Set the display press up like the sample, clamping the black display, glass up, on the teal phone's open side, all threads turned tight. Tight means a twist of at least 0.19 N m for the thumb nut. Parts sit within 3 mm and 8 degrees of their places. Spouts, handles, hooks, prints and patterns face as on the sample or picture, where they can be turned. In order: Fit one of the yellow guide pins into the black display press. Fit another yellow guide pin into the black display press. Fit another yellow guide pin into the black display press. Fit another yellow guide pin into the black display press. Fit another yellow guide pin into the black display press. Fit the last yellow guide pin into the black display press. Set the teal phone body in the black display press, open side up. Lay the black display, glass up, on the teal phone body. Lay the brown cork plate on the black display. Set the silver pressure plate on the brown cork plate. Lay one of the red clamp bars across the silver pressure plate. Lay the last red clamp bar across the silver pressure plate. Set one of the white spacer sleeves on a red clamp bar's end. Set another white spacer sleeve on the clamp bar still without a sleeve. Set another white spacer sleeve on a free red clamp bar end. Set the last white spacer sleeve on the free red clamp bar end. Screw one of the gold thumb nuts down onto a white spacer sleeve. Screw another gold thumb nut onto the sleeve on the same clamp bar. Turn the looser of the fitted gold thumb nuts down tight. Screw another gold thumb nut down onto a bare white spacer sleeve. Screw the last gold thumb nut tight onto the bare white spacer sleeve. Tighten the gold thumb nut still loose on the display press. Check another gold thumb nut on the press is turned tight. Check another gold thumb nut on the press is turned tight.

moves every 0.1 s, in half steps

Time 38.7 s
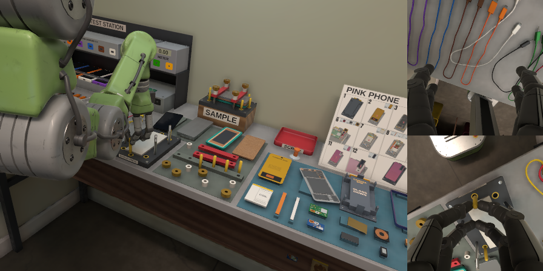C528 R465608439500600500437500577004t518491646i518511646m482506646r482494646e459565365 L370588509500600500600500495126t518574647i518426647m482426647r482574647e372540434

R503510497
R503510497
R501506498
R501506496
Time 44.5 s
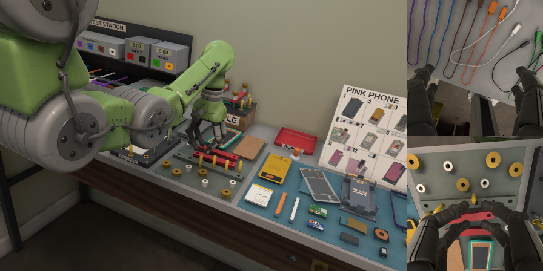C528 R514607436500600500411500546017t518484647i518517647m482516647r482484647e478558369 L370588509500600500600500495126t518574647i518426647m482426647r482574647e372540433

R503524497
R501522498
R500516498
R499508496
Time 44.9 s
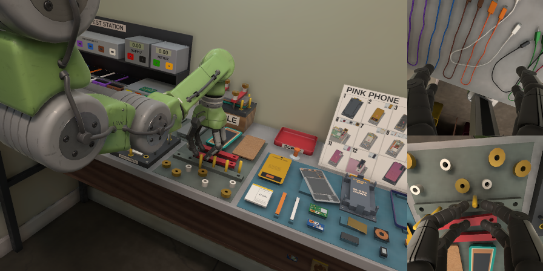C528 R515612436500600500411500547017t518484647i518517647m482516647r482484647e478560369 L370588509500600500600500495126t518574647i518426647m482426647r482574647e372540433

hold
hold
hold
R500502498t500505500i500495500m500495500r500505500
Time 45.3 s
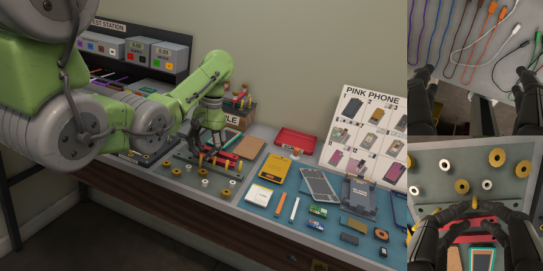C528 R515612436500600500411500547017t518484647i518517647m482516647r482484647e478561369 L370588509500600500600500495126t518574647i518426647m482426647r482574647e372540433

hold
Rt500505500i500495500m500495500r500505500
Rt500505500i500494500m500495500r500505500
Rt500505500i500494500m500495500r500505500
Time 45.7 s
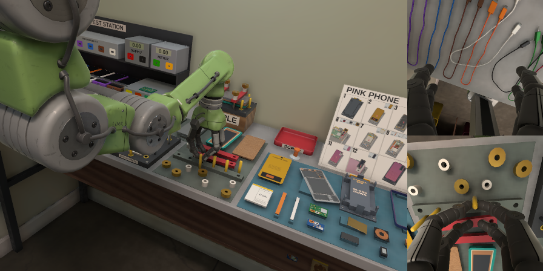C528 R515613436500600500411500546006t518489647i518512647m482511647r482490647e477561369 L370588509500600500600500495126t518574647i518426647m482426647r482574647e372540433

R501496498t500500499i500499500m500495500r500505500
R501484498t500499500m500495500r500505500
R500466498t500505498i500493497m500496498r500504498
R490438509t500509497i500488495m500492496r500508496
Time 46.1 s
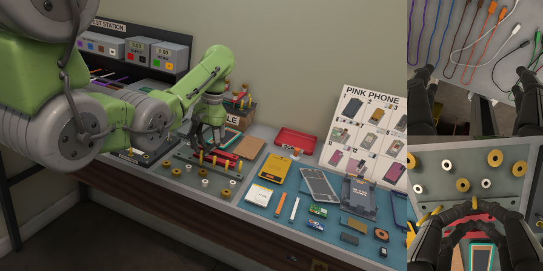C528 R514608436500600500412500547005t518490647i518511647m482507647r482493647e478559369 L370588509500600500600500495126t518574647i518426647m482426647r482574647e372540433

R479422522500498500500t500512495i500484493m500488493r500512493
R462432547i500484493
R446456565
R437478578500498500500t500510496
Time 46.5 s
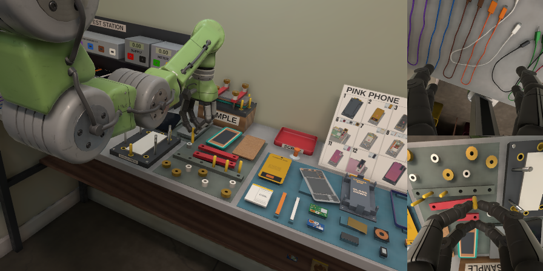C528 R506596447500600500411500546004t518491647i518510647m482506645r482494645e477552376 L370588509500600500600500495126t518574647i518426647m482426647r482574647e372540433

R434490583500498500500
R434498583500498500500
R434500581
R433504579502498501500
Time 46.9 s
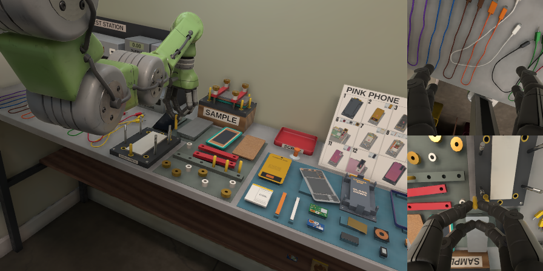C528 R492596465500600499410501544004t518491647i518510647m482506645r482494645e473547390 L370588510500600500600500495126t518574647i518426647m482426647r482574647e372540433

R437510578e478452561 Le501502504
R448532563
R462550547
R479554524
